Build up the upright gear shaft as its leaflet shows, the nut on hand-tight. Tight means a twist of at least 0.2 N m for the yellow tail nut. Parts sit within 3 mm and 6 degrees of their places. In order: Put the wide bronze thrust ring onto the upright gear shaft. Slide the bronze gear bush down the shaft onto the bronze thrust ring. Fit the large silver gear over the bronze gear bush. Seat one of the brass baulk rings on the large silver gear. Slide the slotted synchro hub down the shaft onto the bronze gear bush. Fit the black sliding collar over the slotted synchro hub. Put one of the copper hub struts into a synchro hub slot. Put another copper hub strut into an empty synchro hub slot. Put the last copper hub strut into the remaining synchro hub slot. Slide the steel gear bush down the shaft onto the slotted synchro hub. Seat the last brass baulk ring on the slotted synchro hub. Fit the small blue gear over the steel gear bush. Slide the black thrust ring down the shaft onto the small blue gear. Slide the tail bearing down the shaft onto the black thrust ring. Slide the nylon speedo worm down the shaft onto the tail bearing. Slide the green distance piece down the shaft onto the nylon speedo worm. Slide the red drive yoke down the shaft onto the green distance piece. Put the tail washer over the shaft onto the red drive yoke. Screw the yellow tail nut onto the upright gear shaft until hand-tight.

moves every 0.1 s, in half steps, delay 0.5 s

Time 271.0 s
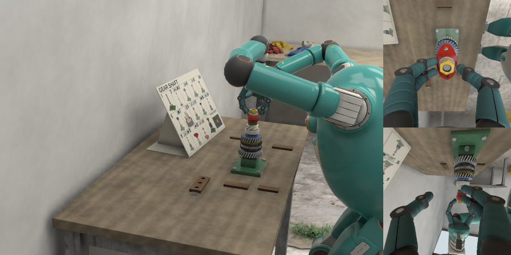C519 R565651738460537416591514462054t500464646i512534646m488535647e653605816 L561639701500600500597500476036t500527645i512473647m488474646e540588630

L500500500500390500500
L500500500501390502500e513472500
L500500500499390502500
L500500500500392500500
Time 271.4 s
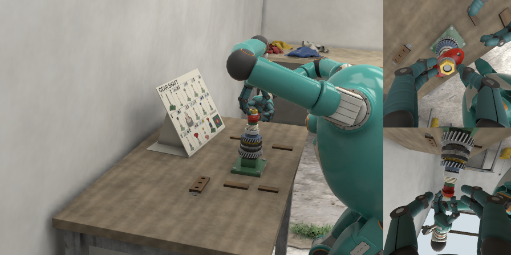C519 R568652724470512405594521473054t500464646i512534646m488535647e647623816 L561639701500600500583500556036t500527645i512473647m488474646e541583629

L500500500500392500500e515472500
R500500500 L500500500500392500500
L501498502501390502500
L500498500499390502500
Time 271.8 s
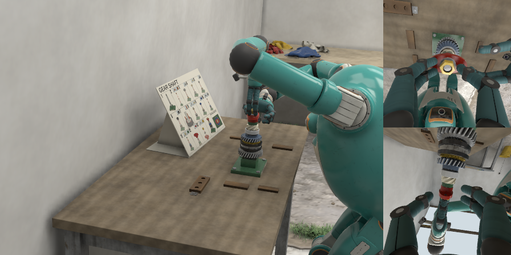C519 R568652720470510405594522473054t500464646i512534646m488535647e645624815 L561639701500600500514500599036t500527645i512473647m488474646e543578628

L500500500498390501500
L500500500500390500500e520470502
L500500500501392502500
L500500500501390502500
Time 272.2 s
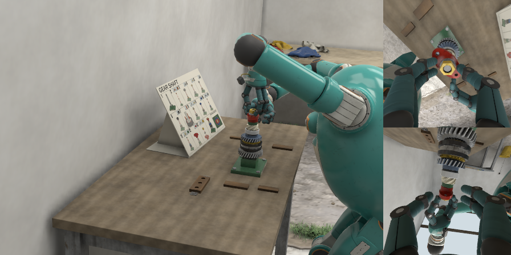C519 R568652720470510405594522473054t500464646i512534646m488535647e645624816 L561639701500600500437500578036t500527645i512473647m488474646e546572628

L500500500500398500500t500496500i500505500m500504500
L500500500500434500500t500495500i500506500m500505500
L500500500500472500500i500506500
L500500500500496500500t500495500i500506500m500505500
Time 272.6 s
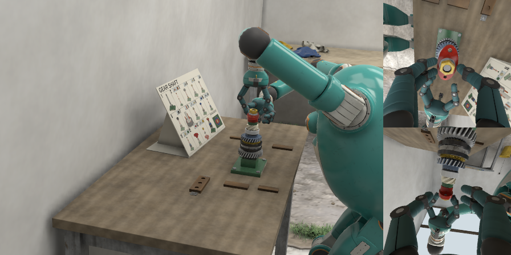C519 R568652720470510405594522473054t500464646i512534646m488535647e645624816 L561639701500600500400500505036t500527645i512473647m488474646e550566629

L500500500500514500500t500495500i500505500m500505500e502498499
L500500500500554500500t500499500i500501500m500501500
L500500500500592500500t500495498i500505498m500503499
L500500500499610498500t500489495i500508496m500507497
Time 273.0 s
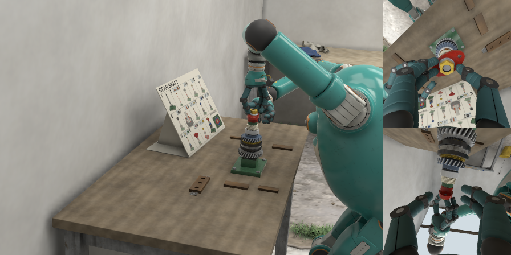C519 R568652720470510405594522473054t500464646i512534646m488535647e645624816 L561639701500600500420500441031t500524645i512476647m488476646e553561629

L501500502499612498500t500485494i500510496m500510496e479530498
L501500504501614498500m500509497
L503500503502614499500t500486495i500509497m500510497
L503500503502612499500i500508498e487522500
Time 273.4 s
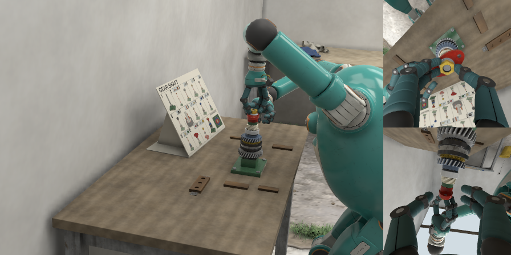C519 R568652720470510405594522473054t500464646i512534646m488535647e645624816 L561639701500600500411500453023t500521646i512481647m488481647e553562629

L502500501500614500500
L504500501500614500500
L504500501499614498500
L504500501499612498500
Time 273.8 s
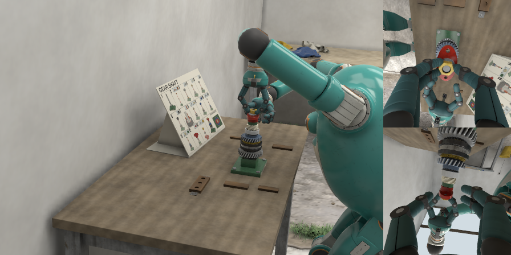C519 R568652720470511405594522473054t500464646i512534646m488535647e645624816 L561639701500600500406500535019t500520645i512485645m488482646e548569628

L504500499499612498500e489526503
L504500499499614498500
L504502499501614498500e492520500
L503502497501614498500
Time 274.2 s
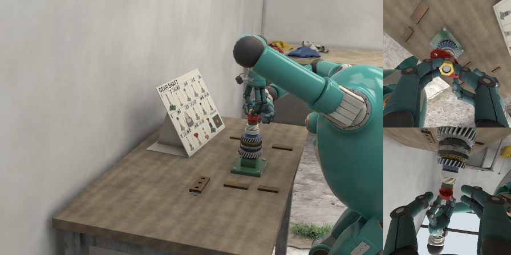C519 R568652720470510405594522473054t500464646i512534646m488535647e645624816 L561639702500600500465500594019t500520645i512485645m488482646e545575628

L503502497499614498500
L503502497499614498500
L501502498499614498500
L501502496499614498500e494520500
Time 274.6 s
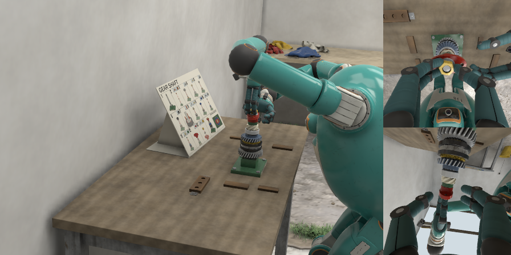C519 R568652720470510405594522473054t500464646i512534646m488535647e645624816 L561639702500600500547501588019t500520645i512485645m488482646e542581630

L501502496499612498500
L499502496499614498500
L499502496499614496500
L499502498498612499500
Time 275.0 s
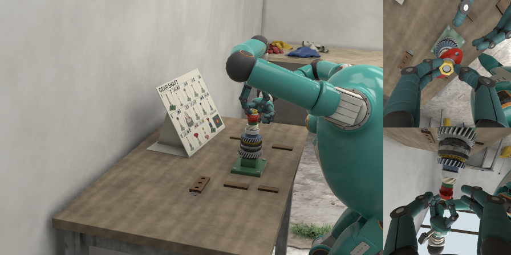C519 R568652720470510405594522473054t500464646i512534646m488535647e645624816 L561639702500600500597500523019t500520645i512485645m488483646e540586630

L498502499498614499500e495518506
L498502499499614498500
L498502499499606498500t500489496i500505499m500507498
L498502499498570501500t500496499i500502500m500502499
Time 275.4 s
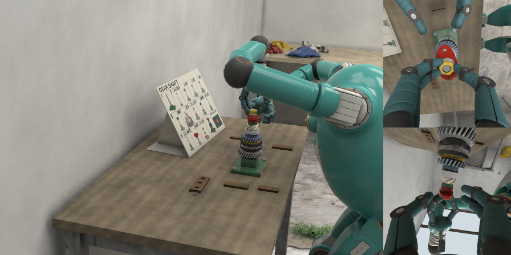C519 R568652720470510405594522473054t500464646i512534646m488535647e645624815 L562639702500600501581501441019t500520645i512485645m488483646e539591631

L498502501498532501500t500501500i500499500m500499500
Lt500502500i500498500m500498500
Lt500503500i500496500m500497500
Lt500504500i500495501m500496500
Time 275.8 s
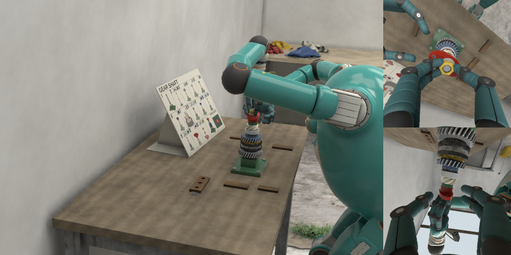C519 R568652720470510405594522473054t500464646i512534646m488535647e645624816 L562639701500600501509501400019t500520645i512485645m488483646e538596631

Lt500506499i500490501m500494500
Lt500504500i500488502
L500502500t500502500i500487502m500496500
R499500496 L500500500500496500500i500496501
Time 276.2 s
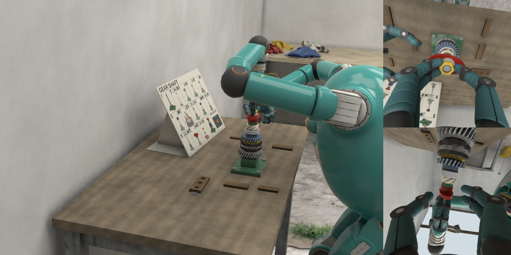C519 R568652720470510405594522473054t500464646i512534646m488535647e645624816 L562639701500600500476500403022t500522646i512484645m488481646e537598632

R497498482 L500500500500478500500
R495498468 L500500500500454500500i500502500e503484497
R492498461 L500500500500424500500
R490498459 L500500500501398502500
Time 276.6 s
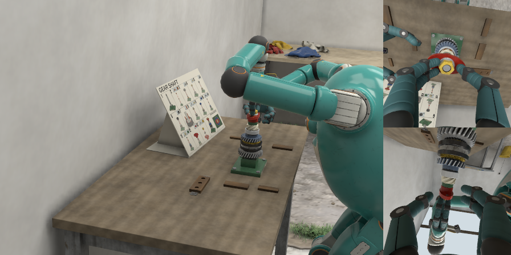C519 R568652720470510405594522473054t500464646i512534646m488535647e645624816 L561640701500600500476500403034t500527645i512477646m488476646e537598632

R487500458 L500500500501386502500
R485500458 L500500500500386500500
R486500460 L500500500500386500500e507472496
R489500464t500505500i500496500m500496500 L500500500499386502500
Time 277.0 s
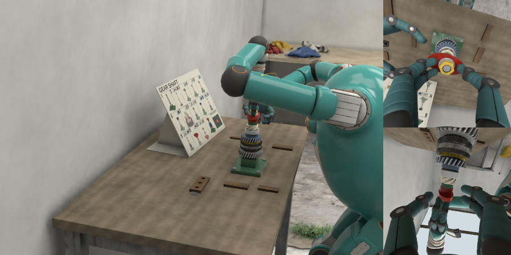C519 R567651716470510405594522473054t500464646i512534646m488535647e642626815 L561640701500600500494500400037t500528645i512473646m488474646e538597632

R494500479t500512500i500488500m500488500 L500500500499386502500
R498500494t500513500m500488500 L500500500501386502500
Rt500503499i500498500m500498500 L500498500501384502500
Rt500503498i500496499m500499499 L500500500500386500500e510470493
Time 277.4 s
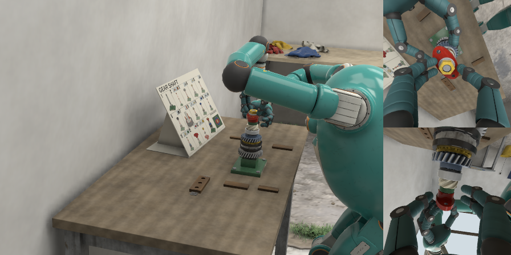C519 R565651707470510405594522473054t500464646i512534646m488535647e635629813 L561640701500600500568500427037t500528645i512474646m488474646e538593631

Rt500509496i500492497m500497498 L500500500500386500500
Rt500513496i500488497m500492498 L500498500501386502500
Rm500493498 L500500500501384502500
Rt500514496i500485496m500492498 L500500500501386502500
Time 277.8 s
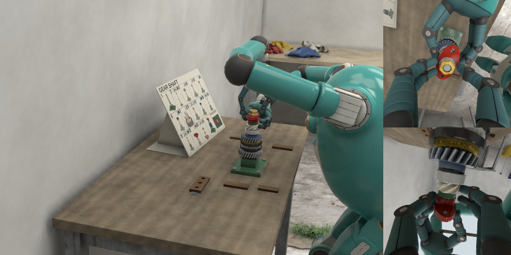C519 R563651702470510405594522473039t500472646i512529647m488526647e630631812 L561640701500600500600500504037t500528645i512474646m488474646e540588630

Rt500514496 L500500500498386501500
L501500502500386500500e515468502
L501500502501386502500
L500500500499386502500
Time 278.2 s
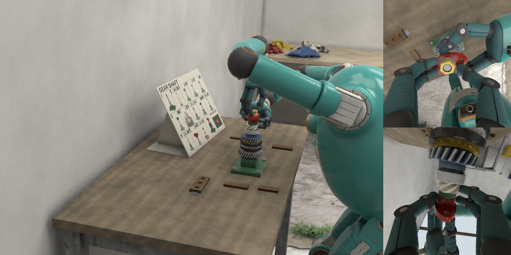C519 R563651702470511405594522473036t500473645i512529646m488524645e630631812 L561640701500600500561500579037t500528645i512474646m488474646e542582629

L500500500498386501500
L501498502500392500500t500496500i500504500m500503500
L500498500501430502500t500495500m500504500
L500500500500472500500t500495500i500504500
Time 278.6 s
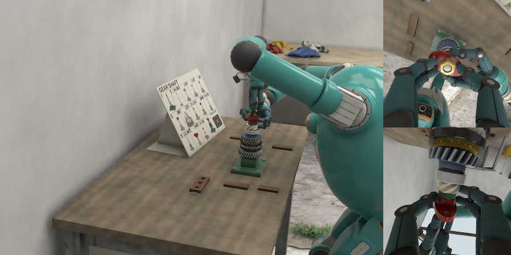C519 R563651702470511405594522473035t500474645i512529646m488523645e630631812 L561640702500600500479500598037t500528645i512474646m488474646e544576629

L500502500500496500500t500495500i500504500m500504500
L500502500500514500500t500495500i500504500m500504500e500500500
L500500500500554500500i500504500m500504500
L500500500499592498500t500501500i500504500m500504500
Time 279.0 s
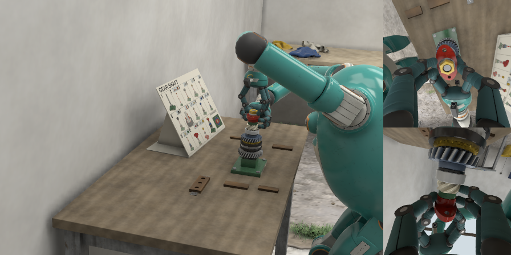C519 R563651702470511405594522473035t500474645i512529646m488523645e630631812 L561640702500600500413500549036t500527645i512474646m488474646e547571629

L502500501499608498500t500495498i500502499m500502499e488522502
L502500501500612500500t500488496i500506498m500506498
L502500501500612500500t500482494i500508497m500508497
L502500499499612498500t500485494i500510496
